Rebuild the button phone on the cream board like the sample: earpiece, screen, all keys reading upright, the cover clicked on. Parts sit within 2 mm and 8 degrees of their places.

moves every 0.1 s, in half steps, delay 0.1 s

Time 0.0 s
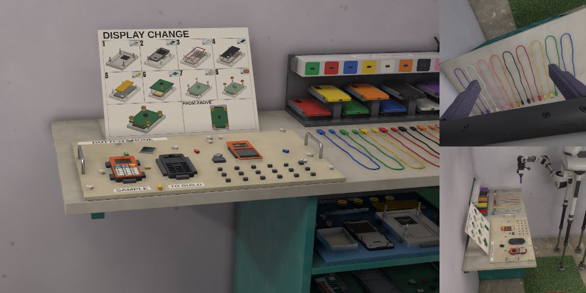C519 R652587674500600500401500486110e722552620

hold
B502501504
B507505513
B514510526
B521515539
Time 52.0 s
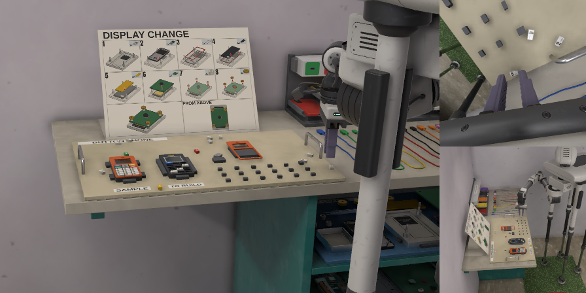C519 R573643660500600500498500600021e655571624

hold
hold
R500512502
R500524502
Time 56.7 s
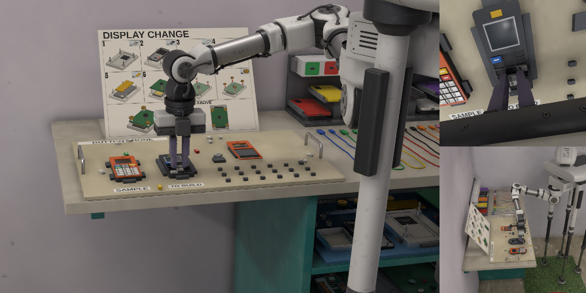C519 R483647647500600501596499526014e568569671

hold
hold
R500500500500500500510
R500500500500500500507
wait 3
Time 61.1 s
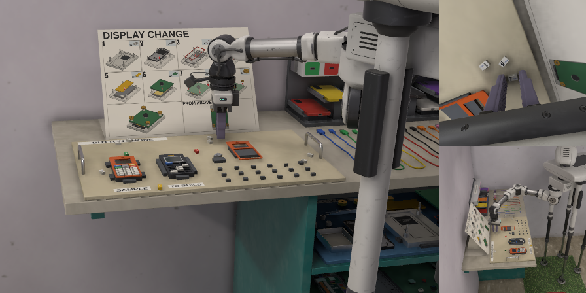C519 R507649710501600501494500600015e589581672

hold
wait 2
R500488500
R497478497500502502500
R492472481500510502500
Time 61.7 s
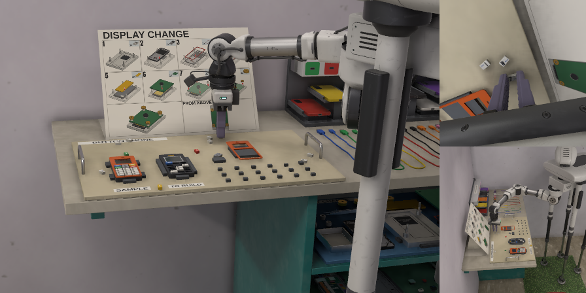C519 R507648710501600501494499600014e589581672

R483474461500524500500
R472478431500542498500
R462484404500554500500
R456492389500564500500
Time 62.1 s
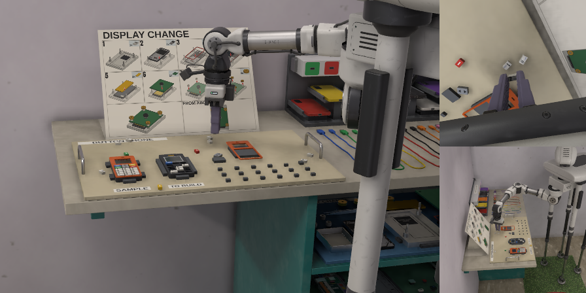C519 R503643699501600501516499599014e589577671

R453496384500568500500
R452500382498570500500
R452500382498570500500e457490502
R452500382498570500500e445490500
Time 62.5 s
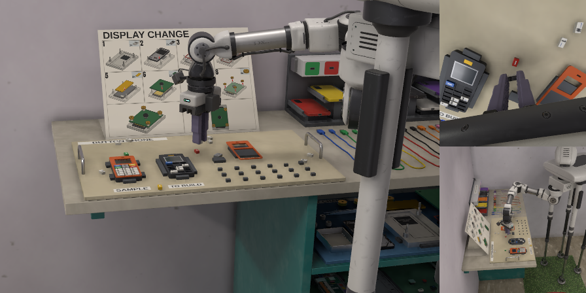C519 R493642675500600501561499579014e584572671

R453502384500570500500e436488498
R457506391500566500500
R462508404500558500500
R472510431498542500500
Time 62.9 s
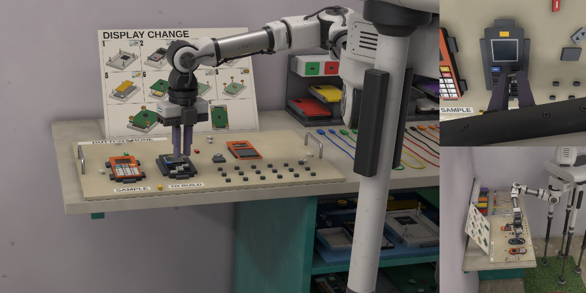C519 R483643651500600502591499542014e572570671

R480512455498528500500
R491508478
R496502493500504500500
R500500500
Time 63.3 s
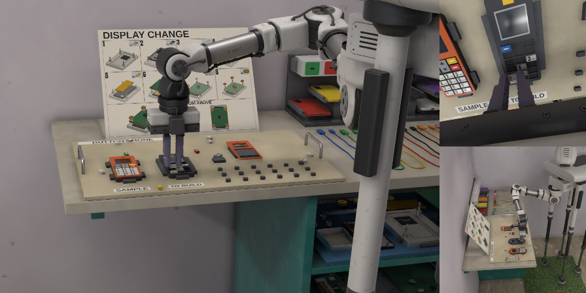C519 R479645643500600501596499526014e564569670

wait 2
R500506502
R500510500
R500510500
R500508500
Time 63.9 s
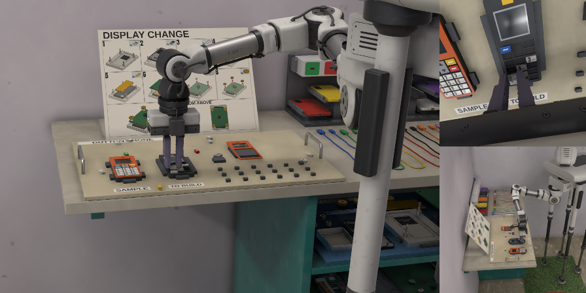C519 R479646643500600501597499526014e564570670

hold
R500502500
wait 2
R500500500500500500510
R500500500500500500507
hold
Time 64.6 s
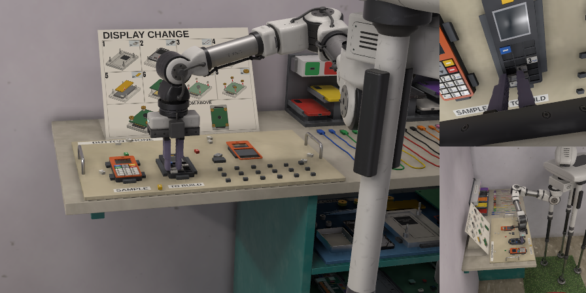C519 R479647643500600501596500526014e564570670

hold
hold
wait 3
R500490500
R501480504500498500500
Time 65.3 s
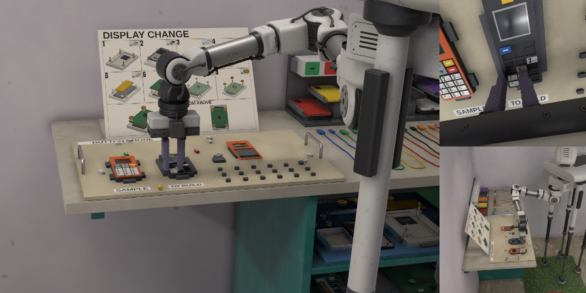C519 R479647643500600501596500526021e564570670

R506476519500484500500
R513478540500464500500
R522482569500438500500
R529488592500418500500
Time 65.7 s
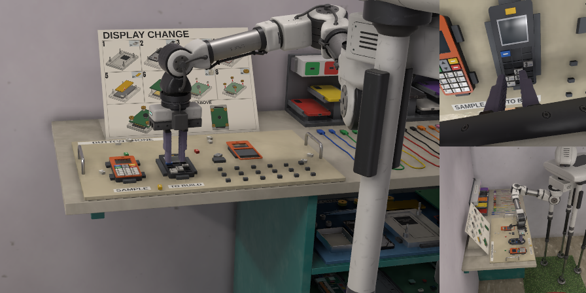C519 R481643647500600501592499538021e567569670

R532494605500404500500
R534498613500398500500
R535500615500396500500
R535502615500396500500
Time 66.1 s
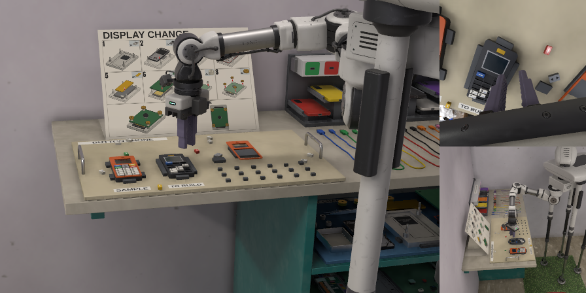C519 R487641668500600501550499586021e578572671

R535500615500394500500
R536500613502396500500
R532504605502404502500
R527506592500414502500
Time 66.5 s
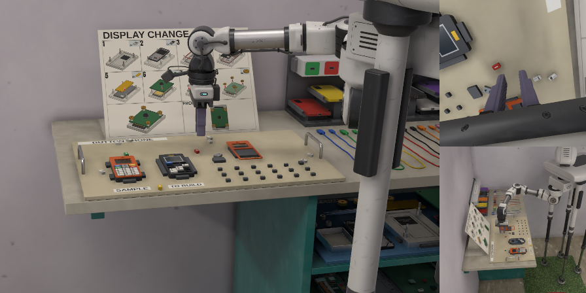C519 R495641692501600500478500598021e583576672

R522508569500436500500
R514506544502458500500
R507504521502478500500
hold
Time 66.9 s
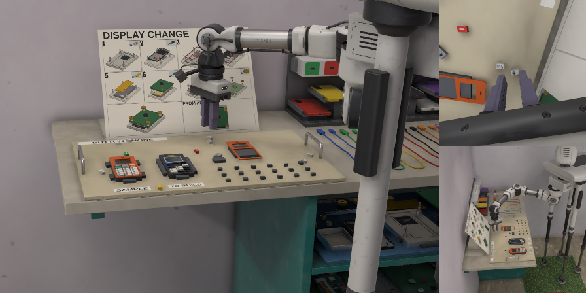C519 R500642707500600500436500576021e584579672

hold
hold
R500512500
R500524500
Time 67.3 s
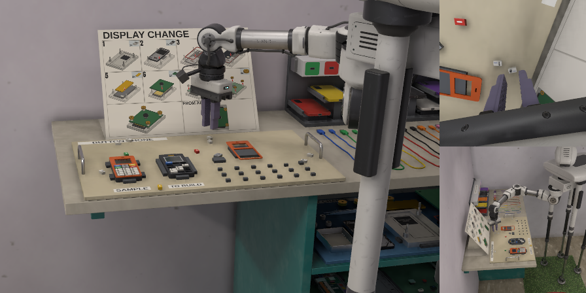C519 R500642708500600501433500574021e584579672

R500530500
R500526498
R500520498
R500514500
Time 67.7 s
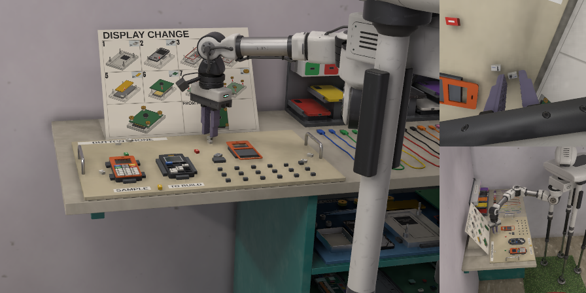C519 R500648708500600501433500574021e584582672

hold
hold
R500500500500500500489
hold
hold
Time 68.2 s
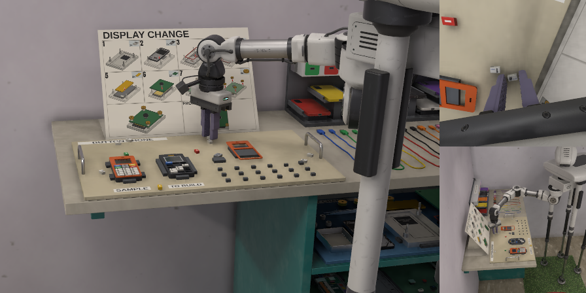C519 R500649708500600501433500574021e583583672

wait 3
R500500500500500500495
hold
hold
R500488500
R499478496500502500500
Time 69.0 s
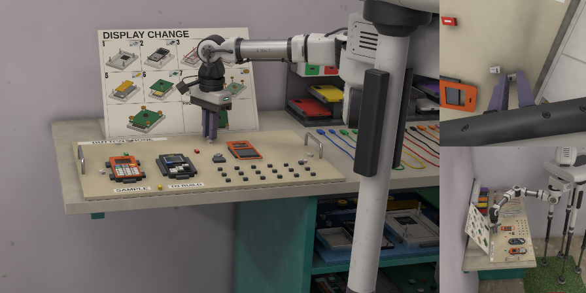C519 R500649708500600501433500574014e583583672

R496472481500516500500
R493474461500536500500
R487478433500562500500
R483484407500582500500
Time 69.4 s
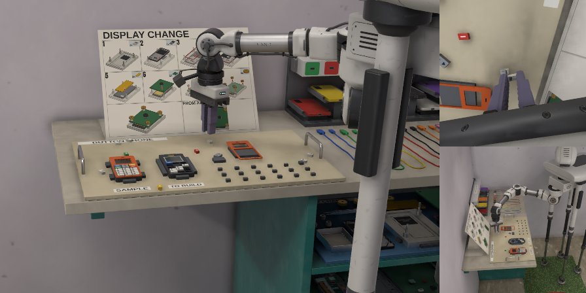C519 R499644702500600501447499585014e584580672

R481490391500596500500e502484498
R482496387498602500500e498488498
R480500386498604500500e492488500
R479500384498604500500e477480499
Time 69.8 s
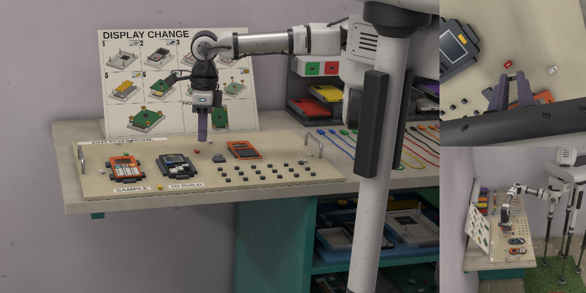C519 R495642680500600501514499599014e586576672

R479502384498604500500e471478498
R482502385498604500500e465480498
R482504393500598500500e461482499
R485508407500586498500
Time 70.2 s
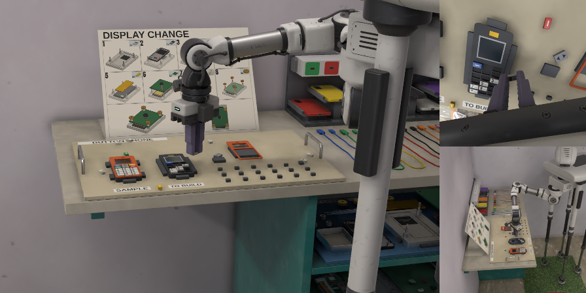C519 R491643656500600501577499564009e580571671

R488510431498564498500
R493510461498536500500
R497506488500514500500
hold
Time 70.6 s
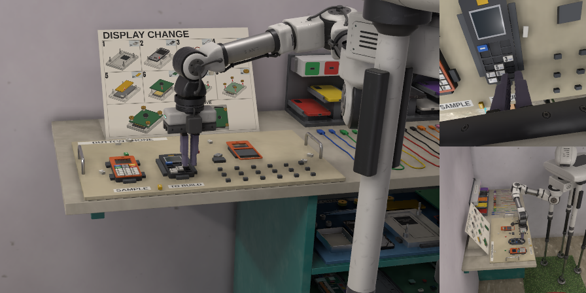C519 R489645643500600501595499530008e573570671

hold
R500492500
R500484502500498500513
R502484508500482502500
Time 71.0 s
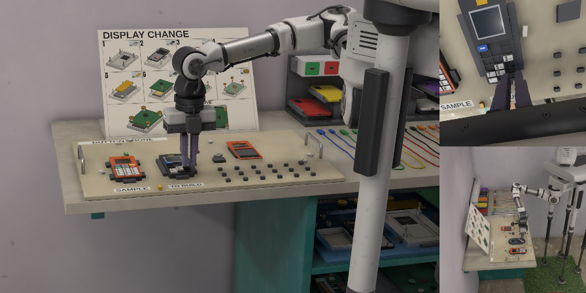C519 R488644644501600501596499529008e573569671

R506490515500462500500
R508494527498434500500
R509494537498412500500
R512496544500398500500
